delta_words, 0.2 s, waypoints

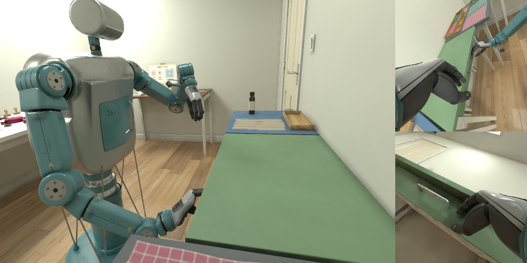R 27 441 601, 92 31 23, 30 -95 8, 26, tips 15 26 124, 21 67 125, 4 66 125. L -26 230 927, 0 100 0, -44 0 90, 25, tips 15 -27 124, 21 -67 125, 4 -67 125. Base. Camera 1132, -2 30 95, 100 6 0

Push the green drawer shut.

R down 1 tipaway 0 open 5t500501500m499510504 L right 1 down 1 tipaway 0t500500500i500500500m500500500 B500500500
